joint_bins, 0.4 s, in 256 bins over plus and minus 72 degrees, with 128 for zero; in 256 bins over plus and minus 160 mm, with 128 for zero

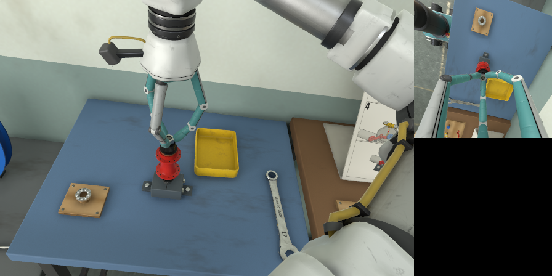R joints 100 49 -78 111 -83 103 -102, 460 -153 164, 0 0 -100, 96 -27 0, 12, tips 0 -12 199, 11 6 199, -11 6 199. Torso joints 266. Camera 86 -187 554, 70 -6 -71, 2 -99 11

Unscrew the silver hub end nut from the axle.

126 128 130 128 127 129 52 0 128 128 128 128 128 128 128 128 128 128
